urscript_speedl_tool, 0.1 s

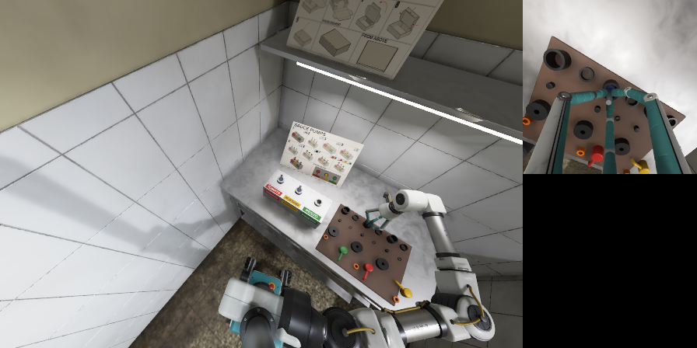R 582 934 281, 0 100 0, 80 0 -60, 8, tips 0 -11 199, 9 5 200, -10 5 199. Base. Camera 996, -1 84 53, 100 1 0

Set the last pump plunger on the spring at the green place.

speedl(in_tool([0.000, 0.000, 0.000, 0.00, 0.00, 0.00]), a=5)
rq_move(255)
set_thumb([0.000, 0.019, -0.008])
set_index([-0.017, -0.012, -0.009])
set_middle([0.023, -0.012, -0.012])
set_base([0.000, 0.000, 0.00])
